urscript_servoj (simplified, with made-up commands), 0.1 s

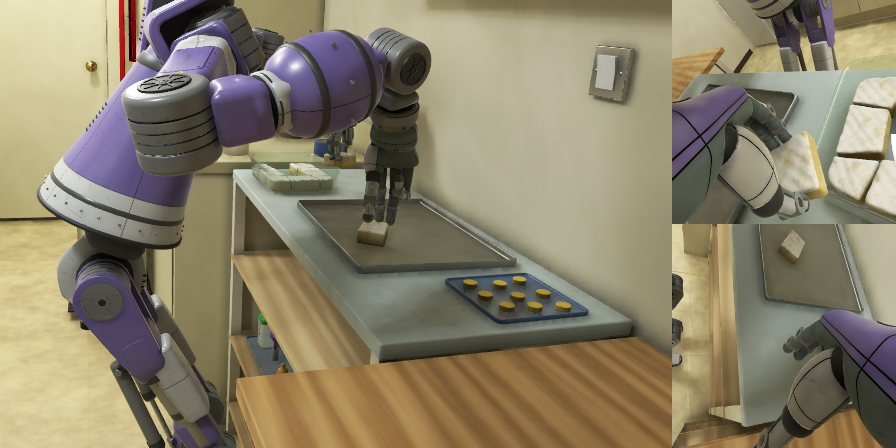R joints 139 118 -107 133 99 -88 -37, 237 -382 178, -15 -21 -97, 56 79 -26, 96, tips 15 -12 123, 23 106 124, 6 106 125, -10 40 66. L joints 101 54 -92 51 120 -104 -132, 459 398 106, 1 -2 -100, 63 78 0, 53, tips 15 -12 124, 24 -80 125, 7 -80 125, -10 -42 56. Torso joints 477. Base. Camera -140 -1239 441, 33 90 -29, 94 -32 7
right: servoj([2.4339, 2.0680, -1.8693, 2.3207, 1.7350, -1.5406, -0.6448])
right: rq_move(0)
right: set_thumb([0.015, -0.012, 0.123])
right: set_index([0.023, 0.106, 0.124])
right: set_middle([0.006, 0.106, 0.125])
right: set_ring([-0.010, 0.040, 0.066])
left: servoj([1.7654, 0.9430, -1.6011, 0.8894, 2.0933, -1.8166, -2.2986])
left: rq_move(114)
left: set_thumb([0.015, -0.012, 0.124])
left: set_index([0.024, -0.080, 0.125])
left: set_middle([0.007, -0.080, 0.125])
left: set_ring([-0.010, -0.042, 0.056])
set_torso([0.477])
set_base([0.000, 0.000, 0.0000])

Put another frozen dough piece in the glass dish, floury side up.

right: servoj([2.4310, 2.0674, -1.8765, 2.3191, 1.7303, -1.5364, -0.6464])
right: set_middle([0.005, 0.106, 0.125])
left: servoj([1.7928, 1.0340, -1.6780, 1.0064, 2.0108, -1.8785, -2.5032])
left: rq_move(153)
left: set_thumb([0.016, -0.026, 0.123])
left: set_index([0.024, -0.073, 0.124])
left: set_middle([0.006, -0.073, 0.123])
left: set_ring([-0.010, -0.042, 0.057])
set_torso([0.478])
set_base([0.000, 0.000, -0.0003])
